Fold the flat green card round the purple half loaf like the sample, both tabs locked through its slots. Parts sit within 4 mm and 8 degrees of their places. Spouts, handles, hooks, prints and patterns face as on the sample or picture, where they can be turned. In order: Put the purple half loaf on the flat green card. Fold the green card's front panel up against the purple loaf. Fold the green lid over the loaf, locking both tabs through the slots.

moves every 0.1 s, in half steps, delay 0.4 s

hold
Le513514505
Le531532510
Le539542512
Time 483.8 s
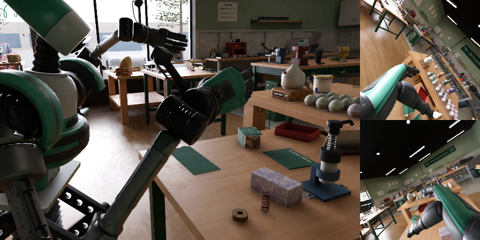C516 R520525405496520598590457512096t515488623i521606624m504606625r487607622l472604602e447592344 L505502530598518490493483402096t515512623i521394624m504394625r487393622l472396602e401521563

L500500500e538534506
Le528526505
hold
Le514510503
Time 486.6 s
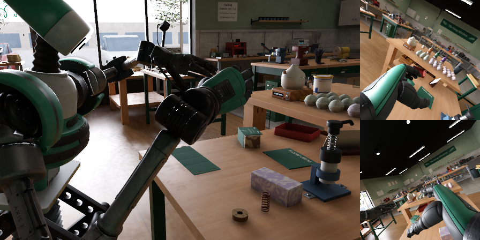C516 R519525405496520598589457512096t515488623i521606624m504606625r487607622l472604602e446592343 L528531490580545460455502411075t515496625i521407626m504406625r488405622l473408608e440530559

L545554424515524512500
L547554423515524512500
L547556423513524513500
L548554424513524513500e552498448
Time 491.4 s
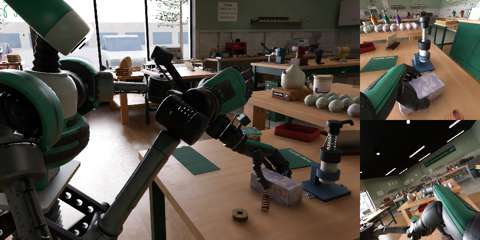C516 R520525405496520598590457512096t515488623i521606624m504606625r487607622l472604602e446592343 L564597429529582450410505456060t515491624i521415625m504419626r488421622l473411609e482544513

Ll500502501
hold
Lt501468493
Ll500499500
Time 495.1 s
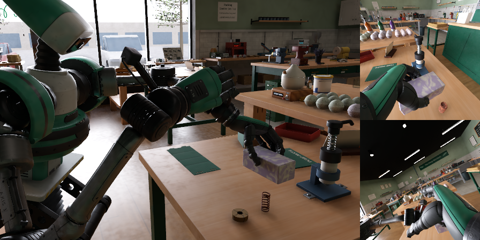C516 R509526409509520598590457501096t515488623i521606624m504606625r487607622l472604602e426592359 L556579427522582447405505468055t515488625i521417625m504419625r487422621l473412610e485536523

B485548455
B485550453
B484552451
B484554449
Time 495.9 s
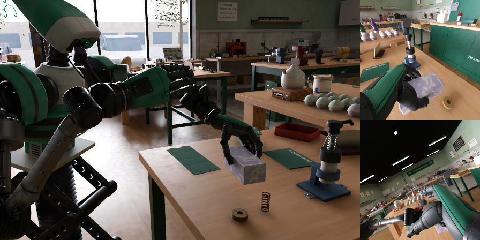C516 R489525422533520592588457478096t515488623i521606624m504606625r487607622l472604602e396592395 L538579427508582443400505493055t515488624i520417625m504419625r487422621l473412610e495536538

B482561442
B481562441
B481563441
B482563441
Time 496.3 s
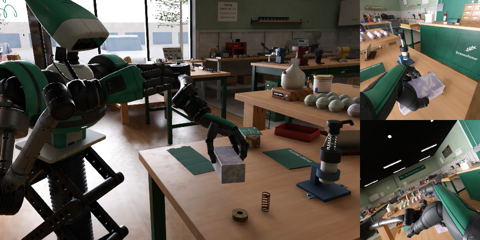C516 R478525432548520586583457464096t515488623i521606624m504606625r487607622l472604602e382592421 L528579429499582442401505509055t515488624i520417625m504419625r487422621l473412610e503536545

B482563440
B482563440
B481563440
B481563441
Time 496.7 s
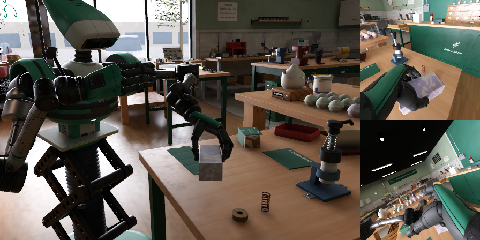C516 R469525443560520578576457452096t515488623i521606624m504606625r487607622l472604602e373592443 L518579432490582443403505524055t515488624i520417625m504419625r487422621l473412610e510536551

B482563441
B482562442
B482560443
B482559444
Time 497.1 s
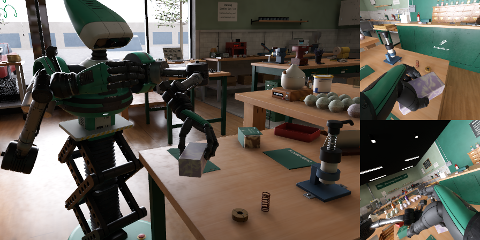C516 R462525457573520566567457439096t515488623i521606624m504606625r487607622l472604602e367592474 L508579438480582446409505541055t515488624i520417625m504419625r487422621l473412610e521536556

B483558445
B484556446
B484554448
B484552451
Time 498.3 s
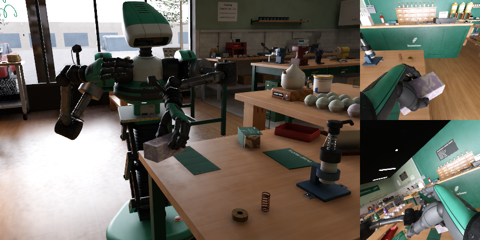C516 R455525501595520524531457415096t515488623i521606624m504606625r487607622l472604602e380592562 L487579463457582461438505579055t515488624i520417625m504419625r487422621l473412610e554536561

B491528473
B492525477
B493521480
B494518483
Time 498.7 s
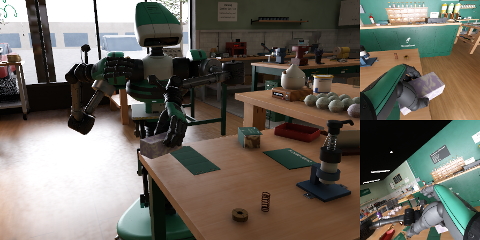C516 R456525511597520515522457412096t515488623i521606624m504606625r487607622l472604602e387592578 L484579469454582466447505585055t515488624i520417625m504419625r487422621l473412610e560536560

B495514486
B496511490
B497507493
B499504496
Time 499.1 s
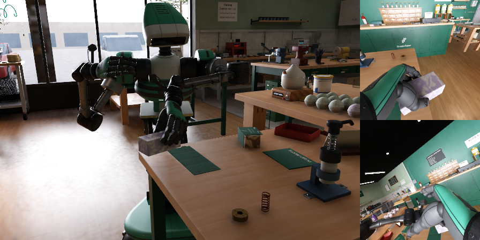C516 R458525516598520508516457411096t515488623i521606624m504606625r487607622l472604602e393592588 L483579473451582469453505588055t515488624i520417625m504419625r487422621l473412610e565536559

hold
hold
hold
hold
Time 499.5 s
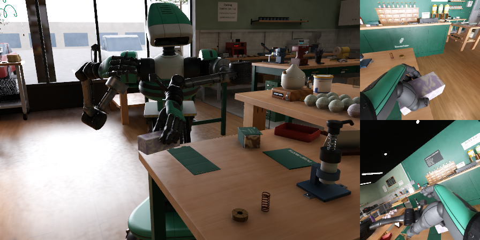C516 R458525519598520505514457411096t515488623i521606624m504606625r487607622l472604602e395592591 L482579475450582470455505589055t515488624i520417625m504419625r487422621l473412610e566536558

hold
hold
hold
hold
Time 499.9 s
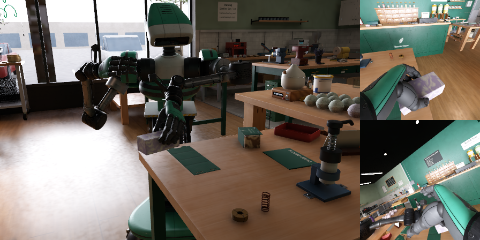C516 R458526519598520505513457411096t515488623i521606624m504606625r487607622l472604602e395592591 L482579475451582470455505589055t515488624i520417625m504419625r487422621l473412610e566536558

Ri499500500m500491500r500498500
Ri497500500m500470494r500475500l501490505
Ri495500500m501447474r501445484l504460505
Ri495500500m502448453r502440459l507438484
Rm502469456r502460446l506447457
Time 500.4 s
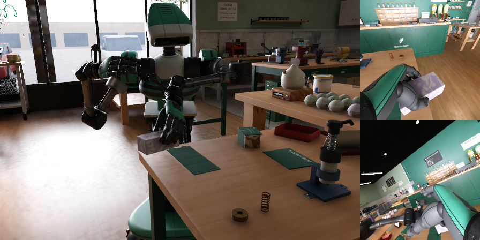C516 R458525519598520505513457411096t515488623i521606624m504605625r487606622l472604602e395592591 L482579475450582470455505589055t515488624i520417625m504419625r487422621l473412610e566536558

Rm501490474l503475454
Rl500497473
Rl500501491
Rm500500499r500500499l501500497
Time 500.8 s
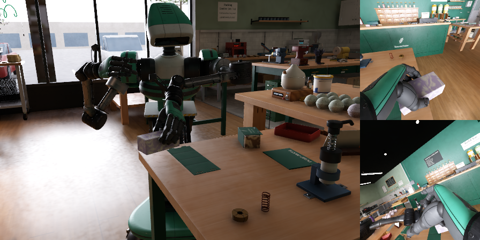C516 R458525519598520505513457411072t515488623i516605624m506545583r489541584l478542589e395592591 L482579475450582470455505589055t515488624i520417625m504419625r487422621l473412610e566536558

Rl501500498
hold
R503504501501502502500t500505502i500490502 L503498505
R504514499502504506500t500510502i500484502 L511500512500502500500
R509530496502506513500t500511501 L521504524500504500500
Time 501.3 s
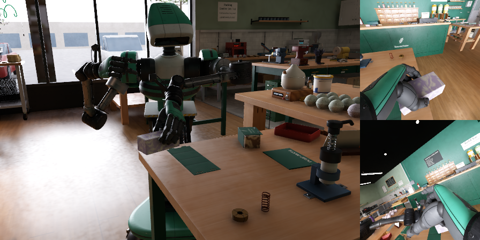C516 R458525519598520505513457411072t515488623i515605624m506544574r490540567l479539561e395592591 L482579475450582470455505589055t515488624i520417625m504419625r487422621l473412610e566536558

R518550490503512519500t500512500i500495500 L535508537500508500500
R524568486505516525500t500503500i500499500 L545514549500510500500
R527580487506518530500t500513501i501485500m500500498r500501498l500500498 L552516556500510500500
R528584484508520533500t500502500i500499500m501500500r500501500l500500499e485496517 L554520558500512500500
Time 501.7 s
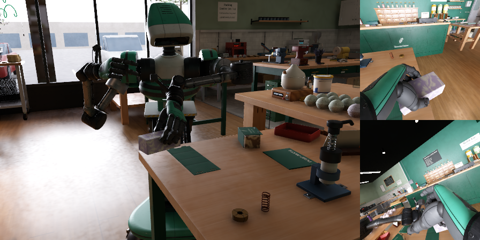C516 R459529518597524503513459410056t515497625i515591626m506544574r490540567l479539560e394591593 L484580477450582471456505590055t515488624i520417625m504419625r487422621l473412610e569536559

R529586483508520533500t500515500i500488500m500500499r500501498l500500499e491498508 L554524558500512500500
R529586483508520533500t500497499i499507499m500500501r500500501l500500501e495498503 L552526556502512499500
R529588483508520533500e502502499 L548528550502510499500
R529582483506520530500e511506495 L537522540500510500500
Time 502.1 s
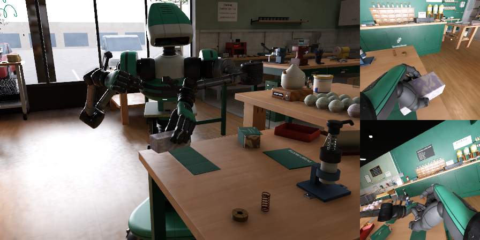C516 R464546514590544493509465407040t515507625i516582626m506544573r490540565l479539559e390591597 L494584488448582474463506593055t515488624i520417625m504419625r487422621l473412610e584538567

R530580487505516525500e518512498 L525520529
R529576490503512519500i500501500e521518503 L516510516500504500500
R529572493e523520509 L507502507
R531566496501502504500e522522514
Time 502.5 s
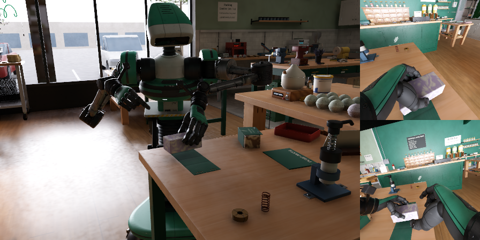C516 R470565510576564484503472404045t515505624i515588625m506544574r490540566l478539560e391591597 L504590499446582479470505595055t515488624i520417625m504419625r487422621l473412610e595540576

R528560498e521520517 L498496501
R523548499
R516534502
R510518500
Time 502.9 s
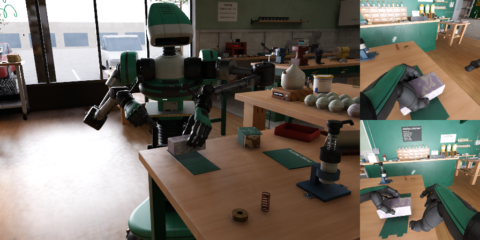C516 R476581508568570481500474403047t515504624i515589625m506544574r490540566l478539560e395595599 L506591501446582480472505596055t515488624i520417625m504419625r487422621l473412610e597541578

hold
hold
R499500503
hold
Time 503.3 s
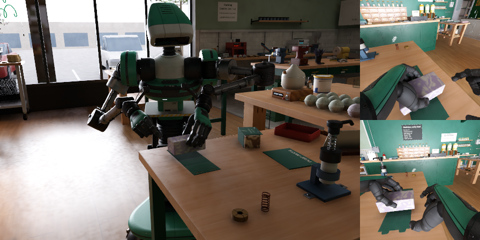C516 R480589508568571481500474403047t515504624i515589625m506544574r490540566l478539560e398598601 L506591501446582480472505596055t515488624i520417625m504419625r487422621l473412610e597541578

R503502501 L500498500
R506510498 L500504500500502500500
R514520495 L502512499499504498500
R521530495 L502516499
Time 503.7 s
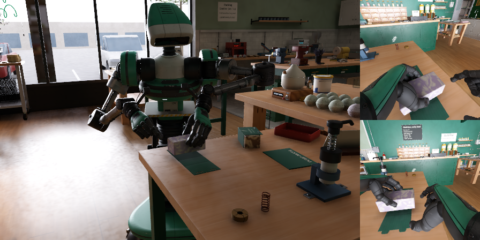C516 R480589508568571481500474403047t515504624i515589625m506544574r490540566l478539560e398598601 L506591501446582480472505596055t515488624i520417625m504419625r487422621l473412610e597541578

R521532495 L502516499t501468493i501518498r501504500
R514532495500502500500 L500514500498502501500
R508524497 L500512500
R503514501 L500508500
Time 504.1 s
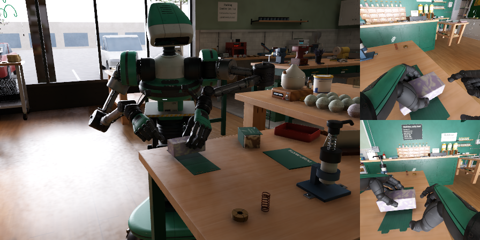C516 R482593507568571481501474403047t515504624i515589625m506544574r490540566l478539560e400599601 L506594501446582480474506596055t515488624i520417625m504419625r487422621l473412610e597542578

R500508500
hold
hold
hold
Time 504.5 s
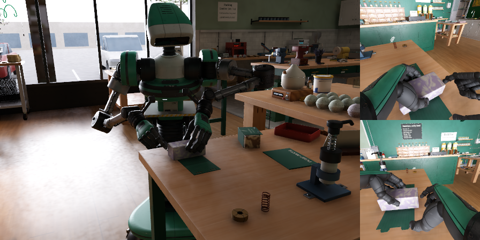C516 R484599507568571481500474403047t515504624i515589625m506544574r490540566l478539560e402600602 L506596500445581480475506597055t515488624i521417625m504419625r488421622l473412610e597543578

Lt501482497i499510499m500506499r500502500
L498498501t500498500i500501500m500501500r500501500l500499500
Lt500501500i500499500m500499500r500499500
L498496501t500501500i500499500m500498500r500498500l500498499
L501484502t500501500i500498500m500498500r500497500l500498499
L500468500500500500500t500502500i500498500m500497500r500497500l500497499
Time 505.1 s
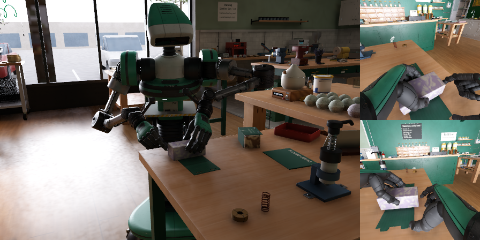C516 R484599506568571481500474403047t515504624i515589625m506544574r490540566l478539560e402601602 L506597501446582481475506597056t515488624i521416625m504419626r488421622l473412610e597543578

L500452493503498501500t500509500i500492500m500493500r500491500l500494498
L503446479507496500500t500507500i500494500m500494500
L504462449516492499500t500504500i500497500l500496498
L505488422523486499500i500502500l500499500e453472455
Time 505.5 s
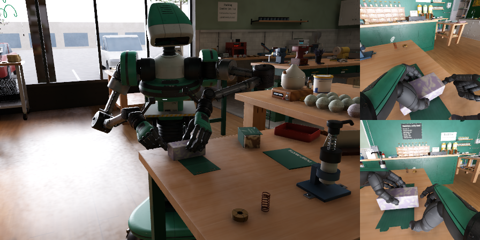C516 R484599506568571481500474403047t515504624i515589625m506544574r490540566l478539560e402601602 L506593500446582480475506596061t515491624i521414625m504416626r488418622l473410609e597542578

R500502500 L507510406526484499500t500499500l500501500
R500502500 L508522408526484499500t500499500l500502501
R500502500500498500500 L508538430519488499500l500503501
R501504502 L508550454511492498500l500503501
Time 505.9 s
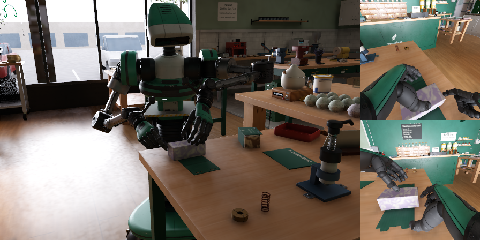C516 R484599507568571481500474403047t515504624i515589625m506544574r490540566l478539560e402601602 L506586491447583486469496595073t515497624i521409625m504410626r488411622l473405607e592536573

R501504502 L506550477
R501504502 L503540491
R500504500 L502528499l500502501
R500506500 L500518500
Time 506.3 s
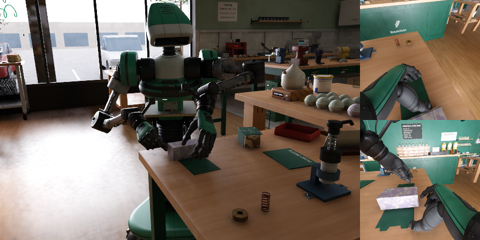C516 R484600506568571481501474403047t515504624i515589625m506544574r490540566l478539560e401600602 L508594476448585494461482590071t515496624i521410625m504410626r488411622l473408608e580538565

Rt499500500 Lr499499500l500501500
Ll500499500
Rt498499500 Lr498498500
hold
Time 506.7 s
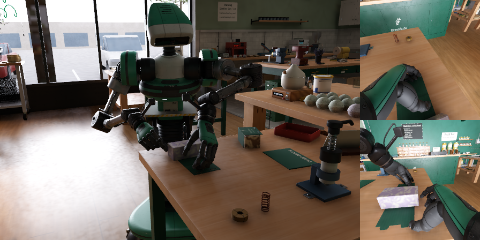C516 R484601507568571481501474403046t516505624i515589625m506544574r490540566l478539560e401600603 L509599474449586493460483590071t515496624i521410625m504410626r489412621l473410609e579540564

Rt497498500 Lr498497501
R504502492500502500500 L499512503r497497501
R507500486 L498514501
R509502482t496499499 Lr497497501
R507502481 Lr497496501
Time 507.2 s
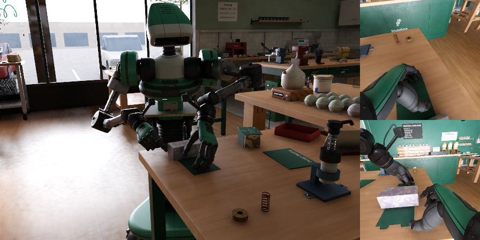C516 R484601507568571482501474403046t517505624i515589625m506544574r490540566l478539560e401600603 L508600474449586493460484590071t515496624i521410625m504410626r489412621l473409609e579540564

R504504485t497501500 L501516502
R502504489
Rt497505500
R501504494t497507500 Lr497495501
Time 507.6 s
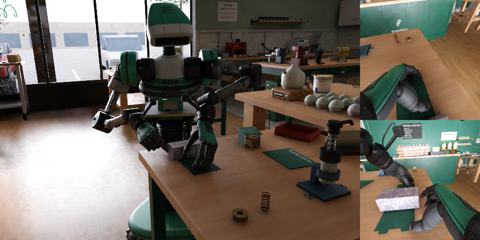C516 R486600504568571481500474403050t515501624i515589625m506544574r490540566l478539560e403600600 L508600474449586492460485590071t515496624i521410625m504410626r488412621l473409609e579540564

R501502494
R501500494t497509500
R501498494
R501494494t498510500
R502490492t499510501 Lr497495501
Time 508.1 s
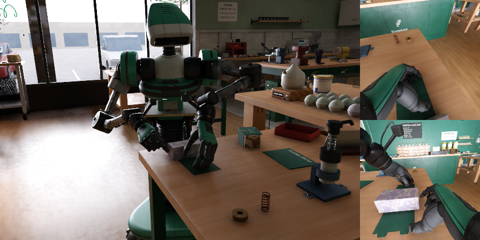C516 R486600504568571482500475403052t515500624i515589625m506544574r490540566l478539560e404600599 L508599475449586492460485590071t515496624i521410625m504410626r488411622l473409609e579540564

R502486492t501510501e509502496
R502482492t502510501
R503480491t503511501
R505478487t504511501
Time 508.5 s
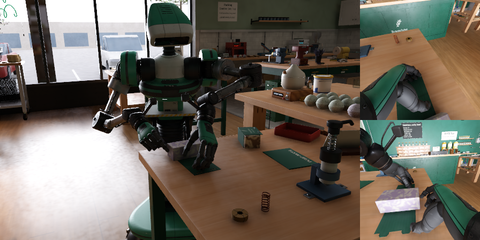C516 R486599503568571482500475403050t511501624i515589625m506544574r490540566l478539560e404600599 L508599474449586492460485590071t515496624i521410625m504410626r488410622l473409609e579540564

R506478484t504512501
R507482481t505512501 Lr497496500
R508482480
R510486479t504512500 Lr497497500
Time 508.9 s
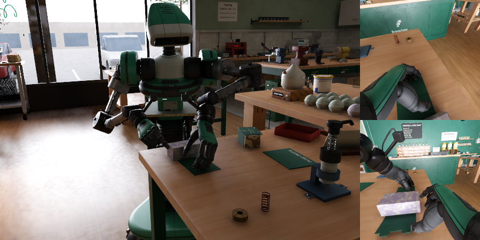C516 R486595502568571481500474403049t512502624i515589625m506544574r490540566l478539560e405600597 L508599474450586492460485590071t515496624i521410625m504410626r488409622l473409609e579540564

R511490481
R510496483 Lr497498500
R509500484t500505500
R505502489t499501500
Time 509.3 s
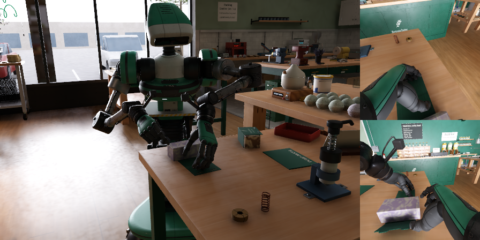C516 R487590500568571482500475403045t516506625i515589625m506544574r490540566l478539560e406598592 L508599474450586492460485590071t515496624i521410625m504410626r488409622l473409609e579540564

Rt498499500 L501516502r497498501
Rt498496500 Lr497498501
Rt498495500
Rt498497500i500497500 Lr497499501
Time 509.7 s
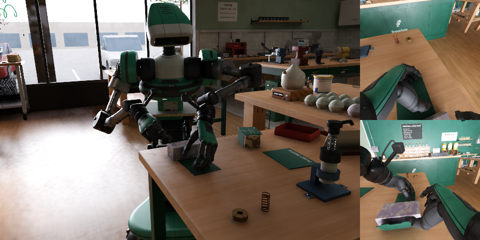C516 R488589497568571482500475403038t519513624i515589625m506544574r490540566l478539560e407598590 L508599474449586492460485590071t515496624i521410625m504410626r488409621l473409609e579540564

R499504503t498492500i500503500
R492498510t498490500i500507500
R486500522 Lr497498501
R482508531
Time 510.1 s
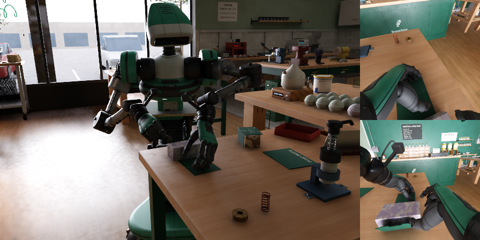C516 R488589497568571481500474403042t518509624i515589625m506544574r490540566l478539560e407598590 L508599474449586492460485590071t515496624i521410625m504410626r488409621l473409609e579540564

R485520532e484510537
R491534526e490512538
R499544513
R503544498
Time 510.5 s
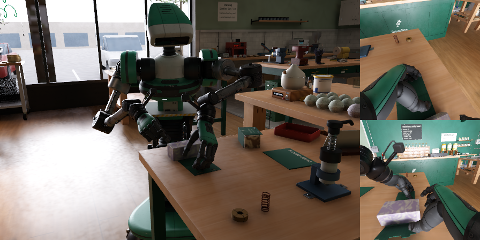C516 R486590502568571481500474403055t515499624i515595625m506544574r490540566l478539560e404598594 L508599474449586492460485590071t515496624i521410625m504410626r488410622l473409609e579540564

R509532484
R514514474500502500500
R516500470506506501500
R514492471514506503500
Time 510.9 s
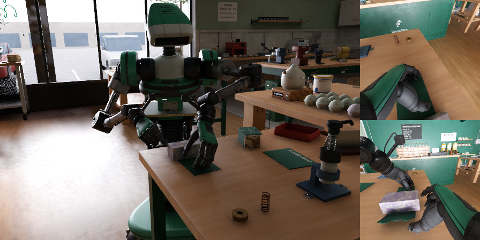C516 R485598505568571481500474403055t515499624i515595625m506544574r490540566l478539560e403600601 L508599474449586492460485590071t515496624i521410625m504410626r488410622l473409609e579540564

R513490472522504504500
R510490472525500505500
R508494473525496505500 Lr497499501
R508502473525492505500e521478449
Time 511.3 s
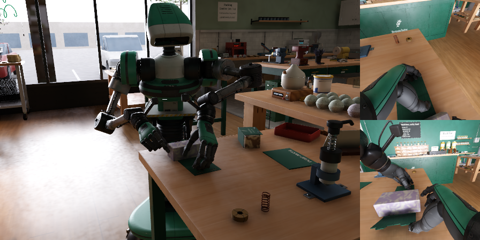C516 R488599500567572482497478402056t515499624i515595625m506544574r490540566l478539560e408600595 L508599474449586492460485590071t515496624i521410625m504410626r488410622l473409609e579540564

R509504477518486505500e518480459
R508502483508482502500
R508500487503480501500
R509500492500478500500
